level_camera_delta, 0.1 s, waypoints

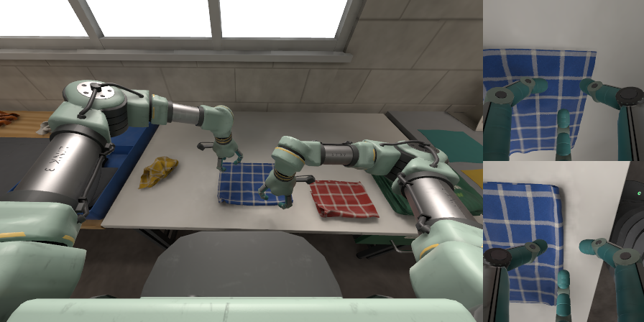R 122 525 285, 0 100 5, -49 4 -87, 48, tips 0 -32 147, 27 16 146, -27 16 147. L -58 524 447, 3 99 12, -55 -8 83, 48, tips 0 32 146, 28 -16 146, -27 -16 146. Base. Head 0 49. Camera 1427, 0 75 66, 100 0 0

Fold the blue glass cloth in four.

R456519508496542501499t500501500i500500500m500500500 L568519533496550504500t500500500i500500500m500500500 B500500500 E503499
